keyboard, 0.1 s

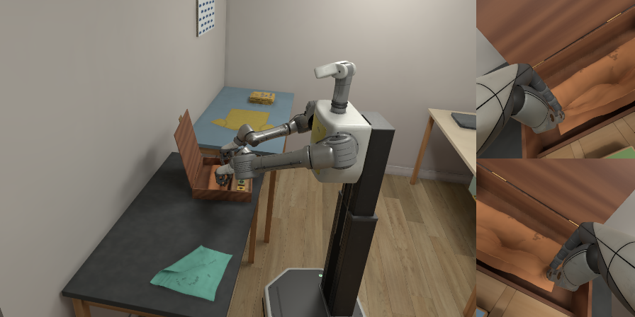R -23 1063 1938, -1 99 -12, -100 0 5, 0, tips 17 43 133, 18 59 134, 7 49 67, -11 47 60. L -34 1062 1723, 0 99 12, 100 0 -5, 0, tips 17 -43 133, 18 -58 134, 7 -48 68, -11 -46 60. Base. Camera 1118, 2 46 89, 100 -4 0

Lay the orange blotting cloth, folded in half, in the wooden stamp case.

R> a3 f8 L> a3 f8
